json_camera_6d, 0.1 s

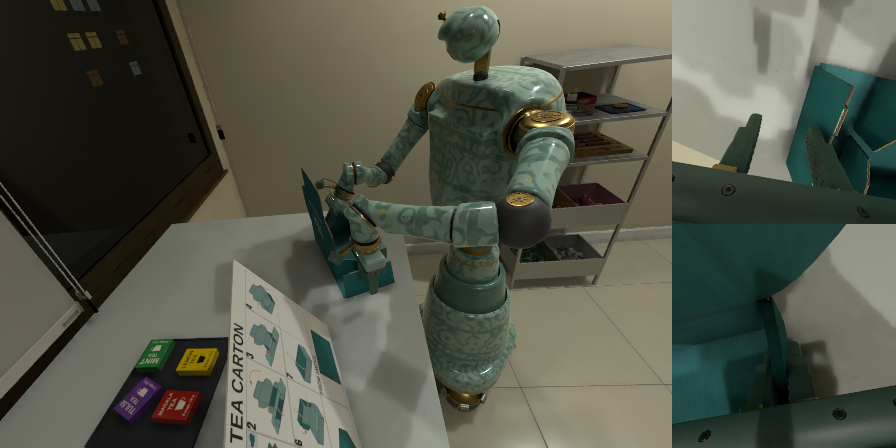R -35 13 1085, -43 84 33, -31 -48 82, 9. L 85 148 805, 12 80 59, -31 -54 78, 45. Base. Camera 631, -13 -83 -54
{"right": {"position": [-0.035, 0.013, 1.085], "rotation": [-0.849, -0.251, -0.464, -0.305, -0.484, 0.820], "gripper": 0.009}, "left": {"position": [0.085, 0.148, 0.805], "rotation": [-0.942, 0.279, -0.187, -0.314, -0.536, 0.784], "gripper": 0.045}, "base": [0.000, 0.000, 0.000]}

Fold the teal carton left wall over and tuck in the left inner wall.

{"right": {"position": [-0.034, 0.015, 1.085], "rotation": [-0.847, -0.254, -0.467, -0.311, -0.477, 0.822], "gripper": 0.007}, "left": {"position": [0.089, 0.172, 0.816], "rotation": [-0.942, 0.280, -0.187, -0.307, -0.484, 0.819], "gripper": 0.045}, "base": [0.000, 0.000, 0.000]}
